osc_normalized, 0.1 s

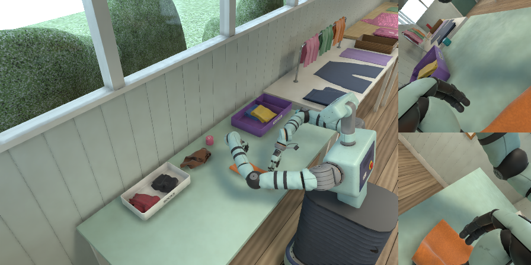R 383 123 87, 0 5 -100, 3 100 5, 44, tips 13 11 105, 18 68 105, 3 68 105. L 599 117 86, 0 -5 -100, -1 100 -5, 44, tips 12 -11 104, 18 -67 105, 3 -67 106. Base. Camera -123 1302 1267, 54 -60 -59, -76 -64 -5

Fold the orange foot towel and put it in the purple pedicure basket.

[-0.002, 0.033, -0.019, 0.000, 0.000, 0.000, -0.09, 0.000, 0.000, 0.000, 0.000, 0.000, 0.000, 0.000, 0.000, 0.000, -0.003, 0.033, -0.023, 0.000, 0.000, 0.000, -0.10, 0.000, 0.000, 0.000, 0.000, 0.000, 0.000, 0.000, 0.000, 0.000, 0.000, 0.000, 0.000]
